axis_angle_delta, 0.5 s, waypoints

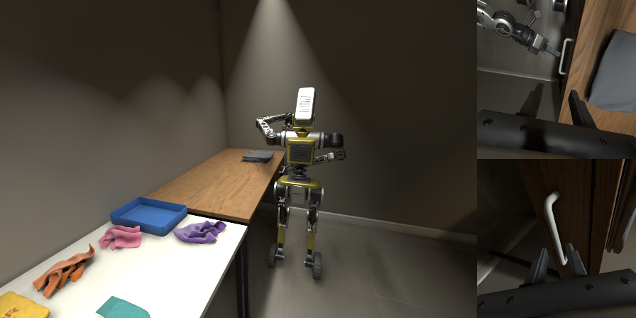R 433 137 750, 34 83 -45, -1 48 88, 31. L 470 149 1051, 0 0 -100, 7 100 0, 44. Base. Camera -1456 -61 1430, 90 34 -29, 34 -94 -3

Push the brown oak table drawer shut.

right position: -4.1 -13.8 8.2; rotation: -0.74 0.35 0.57 6.0
base: 0.0 0.0 0.0
